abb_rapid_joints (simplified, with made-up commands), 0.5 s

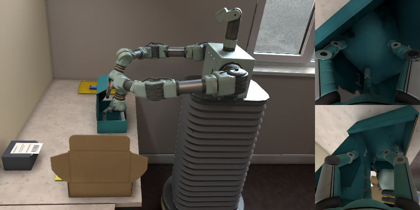R joints 78 31 -77 88 -132 84 73, 629 -109 915, 34 28 -90, -73 68 -7, 50, tips 0 -33 147, 28 16 147, -28 16 146. L joints 82 5 -101 66 -126 86 41, 588 -8 802, 14 1 -99, 99 3 14, 102, tips 0 61 147, 52 -32 147, -47 -27 147. Torso joints 340. Base. Camera 547 1366 1627, -12 -88 -46, -99 9 8
T_ROB_R: MoveAbsJ [78.4,31.4,-77.3,87.6,-131.8,84.3,73.2], v10, fine, tool0;
T_ROB_R: g_MoveTo 49.6;
T_ROB_R: Set_thumb [0.0,-33.2,146.8];
T_ROB_R: Set_index [28.1,16.0,146.7];
T_ROB_R: Set_middle [-28.5,16.3,146.4];
T_ROB_L: MoveAbsJ [81.7,4.7,-101.0,66.0,-125.7,86.4,41.1], v10, fine, tool0;
T_ROB_L: g_MoveTo 101.7;
T_ROB_L: Set_thumb [0.0,60.9,146.6];
T_ROB_L: Set_index [52.3,-31.8,146.7];
T_ROB_L: Set_middle [-46.9,-27.5,146.9];
Set_torso [340.0];
Set_base [0.0,0.0,0.0];

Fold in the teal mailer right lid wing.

T_ROB_R: MoveAbsJ [76.8,24.9,-76.1,83.3,-142.6,82.2,91.7], v150, fine, tool0;
T_ROB_R: g_MoveTo 48.0;
T_ROB_R: Set_thumb [0.0,-30.9,145.9];
T_ROB_R: Set_index [28.5,16.1,146.7];
T_ROB_R: Set_middle [-28.8,16.5,146.5];
T_ROB_L: MoveAbsJ [80.1,4.8,-101.5,66.6,-127.5,84.6,43.6], v20, fine, tool0;
T_ROB_L: g_MoveTo 103.9;
T_ROB_L: Set_index [45.3,-33.6,148.3];
T_ROB_L: Set_middle [-54.0,-32.4,147.7];
Set_torso [338.2];
Set_base [0.0,-0.1,0.0];
